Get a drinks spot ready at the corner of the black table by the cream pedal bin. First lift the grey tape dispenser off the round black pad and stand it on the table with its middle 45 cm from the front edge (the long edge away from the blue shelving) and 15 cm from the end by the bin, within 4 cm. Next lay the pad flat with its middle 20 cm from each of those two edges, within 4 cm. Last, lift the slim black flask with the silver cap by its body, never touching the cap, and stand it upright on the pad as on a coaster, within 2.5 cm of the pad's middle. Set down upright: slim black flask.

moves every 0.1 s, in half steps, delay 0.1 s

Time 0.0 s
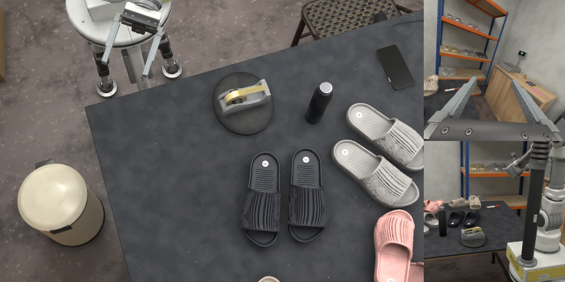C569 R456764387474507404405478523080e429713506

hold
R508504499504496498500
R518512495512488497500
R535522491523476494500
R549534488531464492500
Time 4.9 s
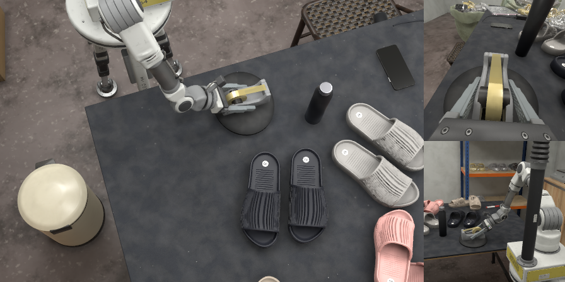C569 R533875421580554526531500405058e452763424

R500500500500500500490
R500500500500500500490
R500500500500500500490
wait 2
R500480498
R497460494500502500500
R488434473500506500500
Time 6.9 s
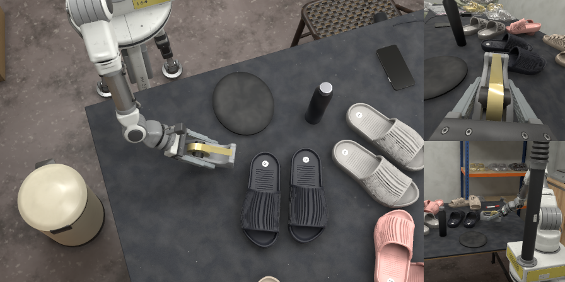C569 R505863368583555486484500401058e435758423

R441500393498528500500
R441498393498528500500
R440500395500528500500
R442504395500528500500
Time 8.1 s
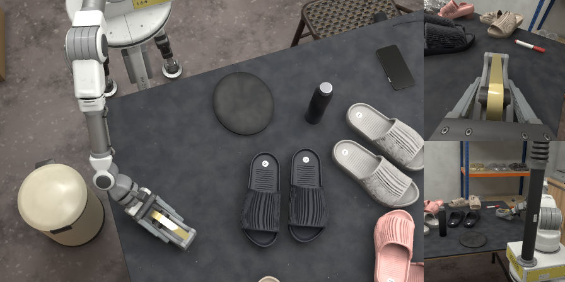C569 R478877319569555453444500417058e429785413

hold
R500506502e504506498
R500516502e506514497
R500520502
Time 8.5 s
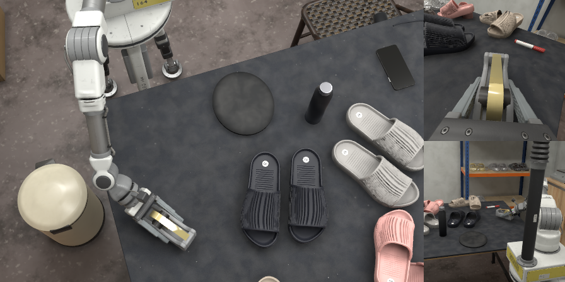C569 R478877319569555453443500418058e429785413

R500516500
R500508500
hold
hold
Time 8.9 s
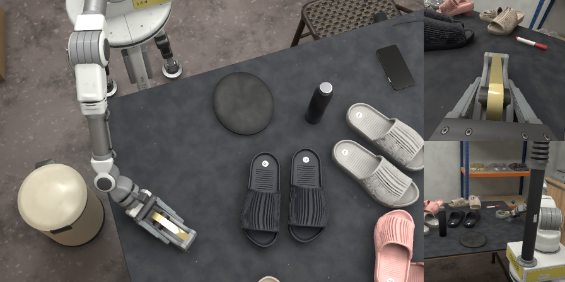C569 R478880319569554453444500417058e429788412

R500504502500500500522
hold
hold
hold
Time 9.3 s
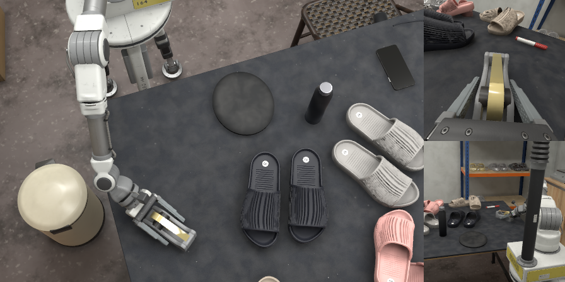C569 R478881320569554453444500417075e429788412

hold
hold
R494484503
R487462509
R477434514
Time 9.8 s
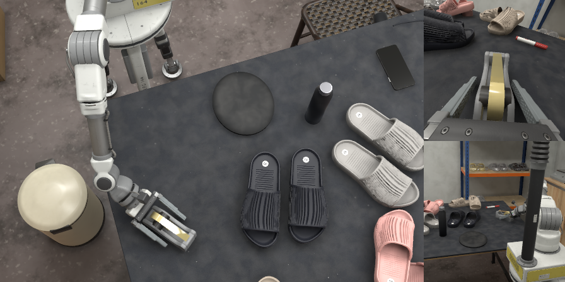C569 R478880320569554453443500417080e429787413

R472416522
R475406534502496502500
R488412549502492504500
R518442570503484506500
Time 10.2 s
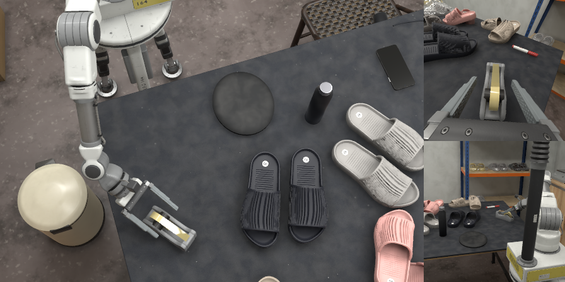C569 R473864325569554453444500417080e426771417

R549474586505476508500
R571500594507470509500
R571510594505470508500
R573514594505470510500
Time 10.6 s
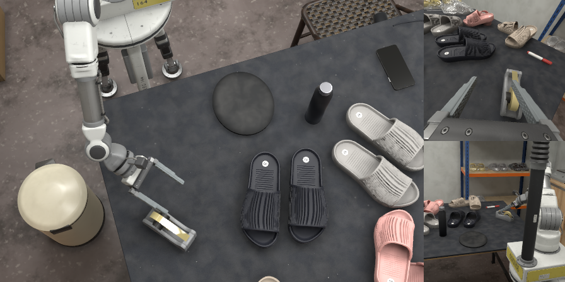C569 R481856341572559465457500410080e429758423

R573512594503470510500e547474518
R571512592503472510500
R571512592503472510500
R571512592503472512500
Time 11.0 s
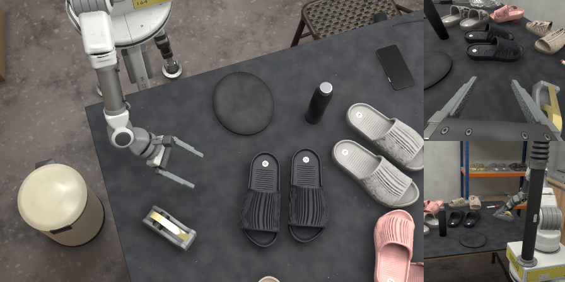C569 R495859360574565481476499403080e438753427

R569512592503472510500
R571512594501472510500
R569512592501472510500
R569510592499470512500
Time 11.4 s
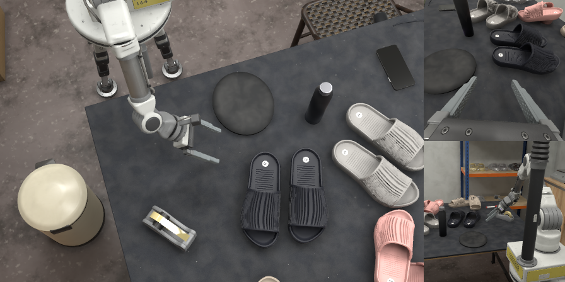C569 R510862379570571497496500400080e447749431

R569512590499470512500
R569512590499472510500
R569512590499472510500
R569510592497472510500
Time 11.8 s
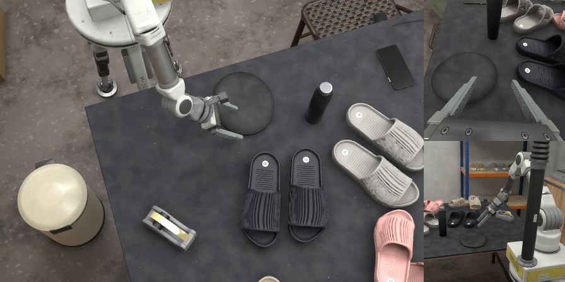C569 R525864398564576510516500401080e457748436

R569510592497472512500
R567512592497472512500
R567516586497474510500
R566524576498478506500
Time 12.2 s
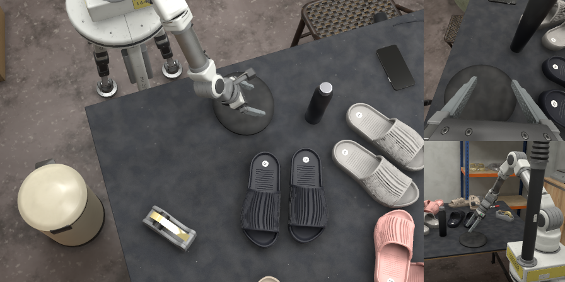C569 R539866417554581521536500407080e469747443

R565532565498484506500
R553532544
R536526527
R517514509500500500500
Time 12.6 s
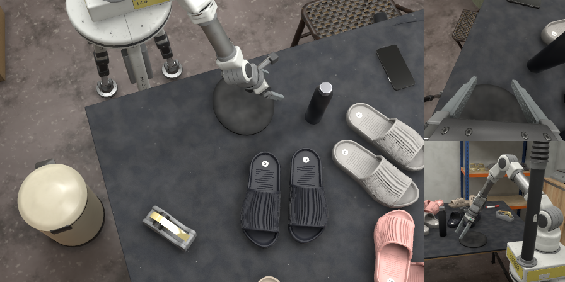C569 R552872430548584526547500412080e480751447

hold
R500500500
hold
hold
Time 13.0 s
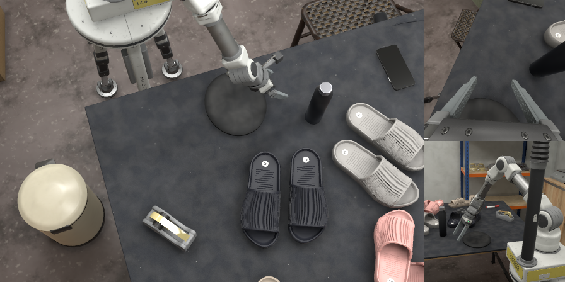C569 R554874432548584526547500412080e482753447

hold
R482498505500496498500
R461498513500492500500
R438496519500488500500
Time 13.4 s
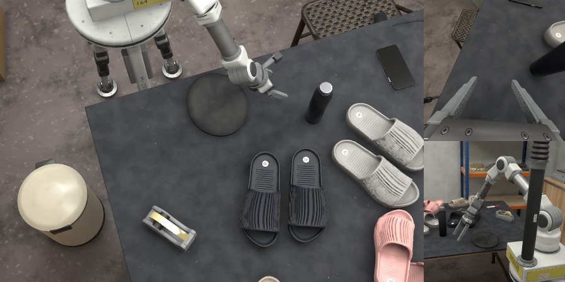C569 R553874432548584526548500412080e481753447

R426498524500484500500
R432498519500486500500
R451498516500490500500
R475498510
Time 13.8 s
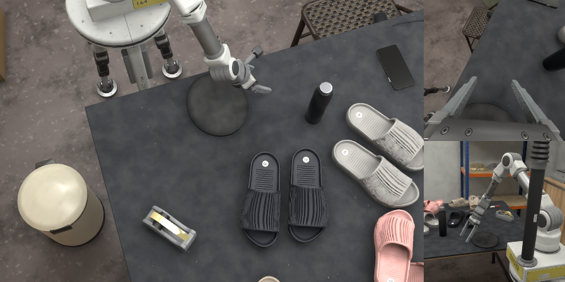C569 R540873436546584530556499417080e474748445

R490500503
hold
hold
R490512501502496500500
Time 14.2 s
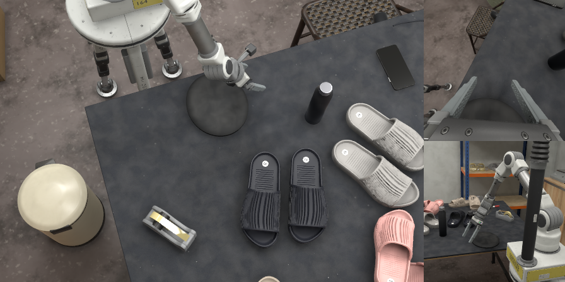C569 R536873438545584531557499418080e472747445

R478526502500494500500
R470536504500492500500
R466536503500492500500
R464526495
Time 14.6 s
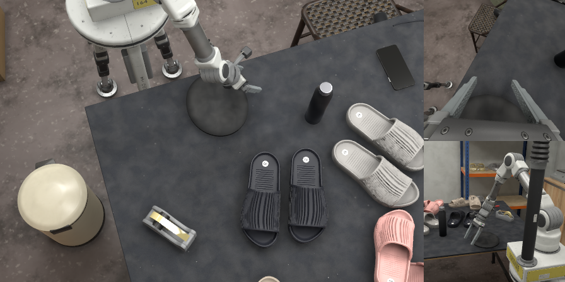C569 R533878438544584533560499420080e471749442

R465512485500498500500
R468504477
R464502473
R453500462
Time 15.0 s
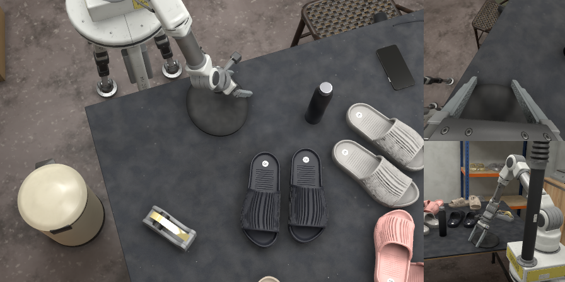C569 R526881436543584534562500422080e468751438

R442500451e477500488
R436500445
R432502446
R430502446
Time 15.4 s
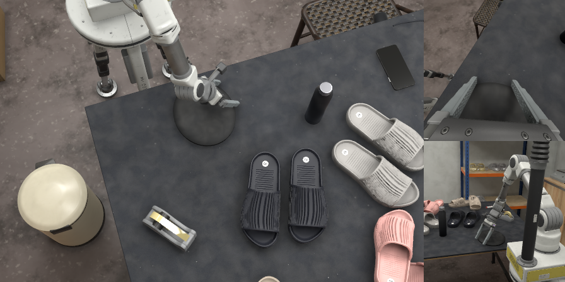C569 R515881426543584534562500422080e463752435

R430502444
R430502442
R430502444
R432502444
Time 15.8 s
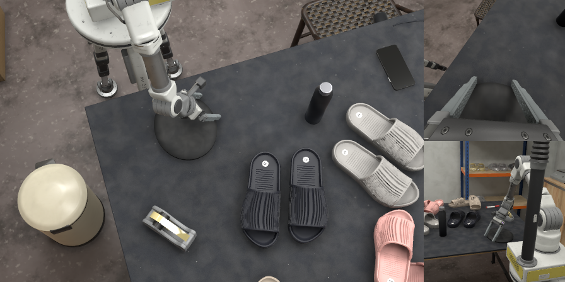C569 R500881415543584534562500422080e456753431

R436502447
R447502456
R462502469
R481502484
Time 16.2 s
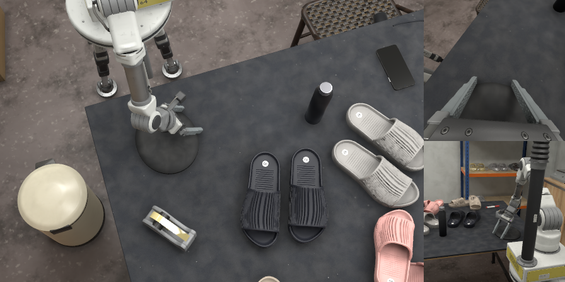C569 R487881405543584534562500422080e450755427

hold
R500502498
hold
R502500500
R511490507500500500500
R527474514502502498500
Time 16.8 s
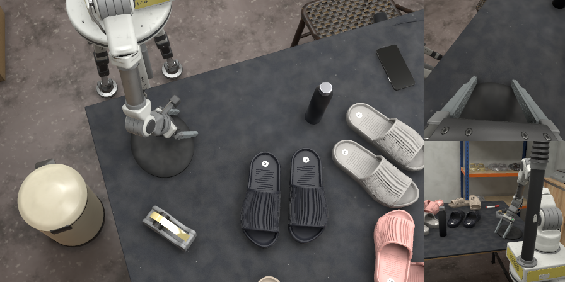C569 R485881403543584534562500422080e449756427

R555458520504506494500
R577452520507512491500
R597454514509518487500
R608456505511524485500
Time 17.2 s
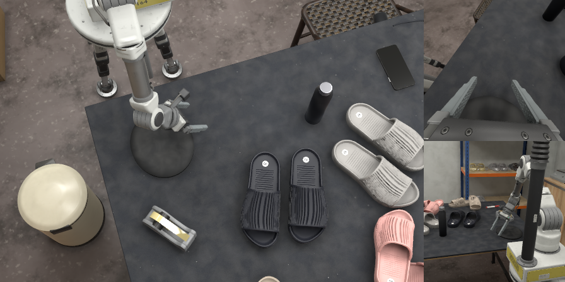C569 R495874406547581534559500419080e451751430

R612458499509526483500
R612458499510528481500
R610460499508528481500
R610460499508528481500
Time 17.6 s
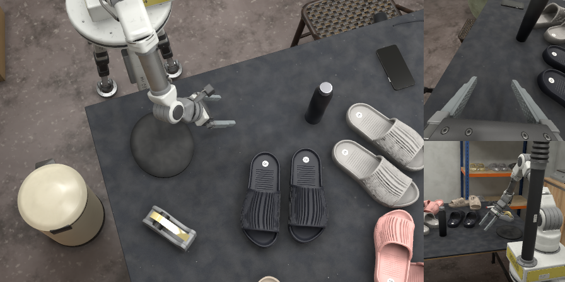C569 R517865407562572530543500410080e454750432

R610458499506528480500
R609458497506526480500
R607460497504526480500
R596464498503524482500e518506501
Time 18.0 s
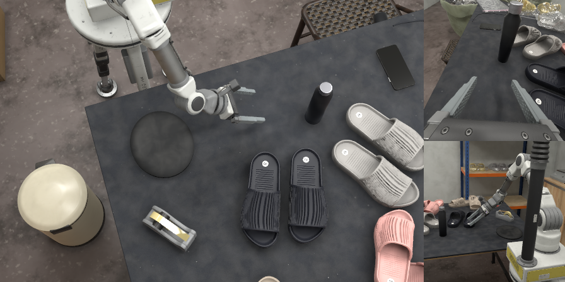C569 R540856406576562520525500403080e456750433

R572472498503518486500e516506503
R550480498501512490500
R524492496500508494500
R510496501
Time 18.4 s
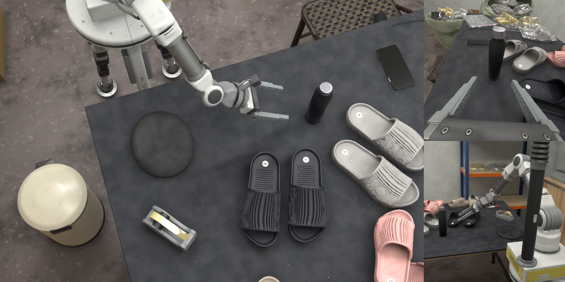C569 R556850406584554511512500401080e459751434

hold
hold
R516506501
R536514503
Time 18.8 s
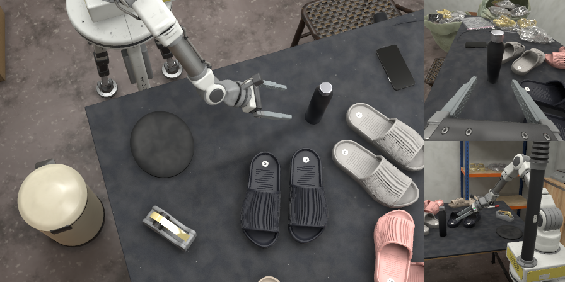C569 R557850406584553509511500401080e459752434

R560522507
R576526508
R587530511
R589530511
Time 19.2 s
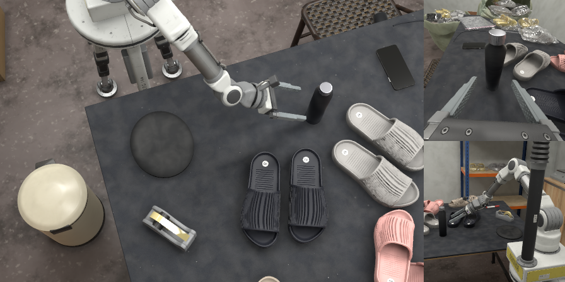C569 R570855407584553510511501401080e466758432

R580528508
R570524508
R554518504
R536512503
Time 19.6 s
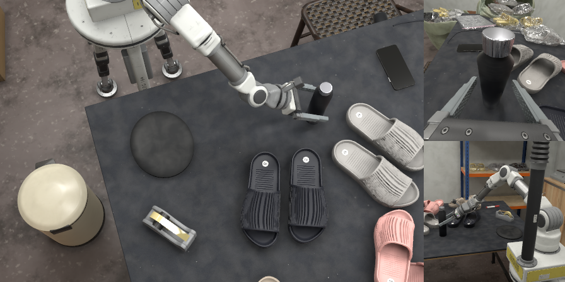C569 R585860409584553510511501401080e477768433

R516508499
R506502500
hold
R500500500498500500460
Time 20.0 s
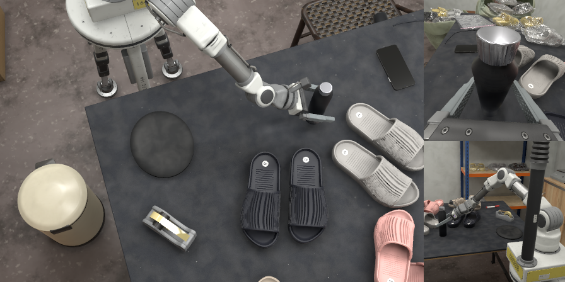C569 R590862409584553509511501401080e480771434

R500500500498500500460
R500500500500500500460
R500500500500500500460
R500500500500500498490
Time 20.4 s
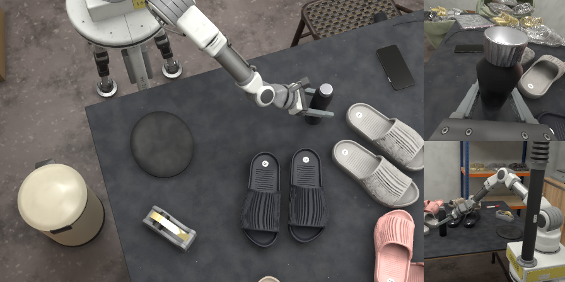C569 R590862409584553509511500401051e480771434

R500500500500500498490
R500500500500500500490
hold
hold
